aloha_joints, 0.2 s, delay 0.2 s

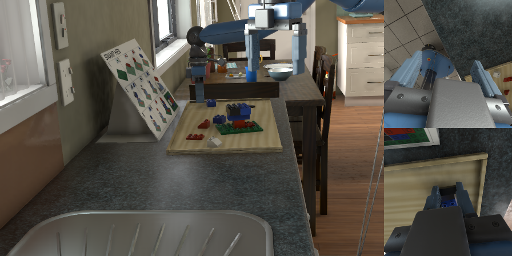R joints 47 37 47 0 -84 -21, 464 -623 938, 0 0 -100, -44 -90 0, 31. L joints 1 50 65 0 -115 23, 687 222 1175, 0 0 -100, 41 -91 0, 94. Torso joints 837. Base. Camera 1273 1124 1342, -39 -88 -26, -91 42 -6
[0.010, 0.880, 1.126, -0.001, -2.006, 0.409, 1.00, 0.814, 0.643, 0.819, -0.003, -1.458, -0.363, 0.33, 0.837, 0.000, 0.000, 0.000]

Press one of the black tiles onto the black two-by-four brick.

[0.010, 0.880, 1.127, -0.001, -2.006, 0.410, 1.00, 0.677, 0.440, 1.243, 0.001, -1.675, 0.096, 0.00, 0.837, 0.000, 0.000, 0.000]
